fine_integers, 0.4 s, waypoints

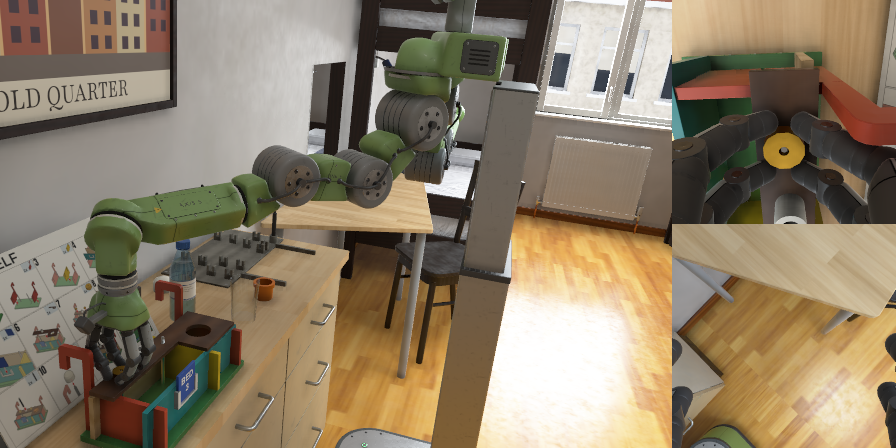R 161 -721 226, 34 -28 -90, -71 -71 -5, 126, tips 18 -74 147, 18 74 147, -18 74 147, -18 -74 147. L 445 667 114, 0 -1 -100, 100 -6 0, 8, tips 18 12 147, 18 -12 147, -18 -13 147, -18 13 147. Base. Camera -92 1393 686, 24 -92 -32, -96 -28 9
16065,-72071,22566,27099,-11404,6584,12610,1842,-7386,14666,1842,7367,14672,-1842,7367,14672,-1842,-7368,14672,44470,66733,11438,22818,21466,-43,765,1805,1157,14702,1842,-1207,14708,-1842,-1256,14657,-1842,1301,14674,0,0,0

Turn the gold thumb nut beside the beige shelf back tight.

16067,-72061,22571,27100,-11405,6580,12610,1842,-7381,14669,1842,7362,14675,-1842,7362,14675,-1842,-7362,14675,44383,66715,11370,23468,20762,-57,0,1809,809,14681,1842,-616,14704,-1842,-903,14637,-1842,632,14672,0,-14,-2
